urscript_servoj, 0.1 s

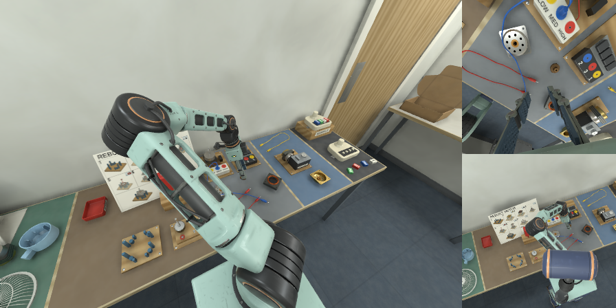R joints -36 56 -65 112 42 51 -110, 433 -165 145, -15 -26 -95, 89 -46 -1, 45. Torso joints 438. Base. Camera -6 101 758, 65 -30 -70, -41 -91 0
servoj([-0.6351, 0.9703, -1.1380, 1.9520, 0.7406, 0.8837, -1.9277])
rq_move(171)
set_torso([0.438])
set_base([0.000, 0.000, 0.0000])

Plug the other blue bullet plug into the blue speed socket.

servoj([-0.7713, 1.1864, -1.2033, 2.0040, 0.6594, 0.8774, -1.7431])
set_torso([0.437])
